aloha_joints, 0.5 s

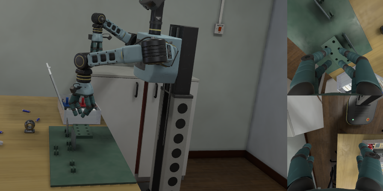R joints 112 109 -83 130 -77 116 114, 272 -419 272, 0 0 -100, 0 100 0, 112, tips 19 -66 131, 19 66 131, -19 66 131, -19 -66 131. L joints 109 64 -120 113 -88 75 9, 434 279 111, 0 0 -100, 79 -61 0, 17, tips 19 16 131, 19 -17 131, -19 -16 131, -19 16 131. Torso joints 638. Base. Camera 623 1634 525, -31 -92 -23, -95 29 10
[1.897, 1.119, -2.087, 1.970, -1.529, 1.315, 0.150, 0.15, 0.019, 0.016, 0.131, 0.019, -0.017, 0.131, -0.019, -0.016, 0.131, -0.019, 0.016, 0.131, 1.955, 1.900, -1.452, 2.274, -1.338, 2.016, 1.991, 1.00, 0.019, -0.066, 0.131, 0.019, 0.066, 0.131, -0.019, 0.066, 0.131, -0.019, -0.066, 0.131, 0.638, 0.000, 0.000, 0.000]

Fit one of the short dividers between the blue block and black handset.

[1.894, 1.206, -2.104, 1.672, -1.481, 1.335, 0.437, 0.15, 0.019, 0.016, 0.131, 0.019, -0.016, 0.131, -0.019, -0.016, 0.131, -0.019, 0.017, 0.132, 1.955, 1.899, -1.452, 2.275, -1.339, 2.016, 1.991, 1.00, 0.019, -0.066, 0.131, 0.019, 0.066, 0.131, -0.019, 0.066, 0.131, -0.019, -0.066, 0.131, 0.638, 0.000, 0.000, 0.000]
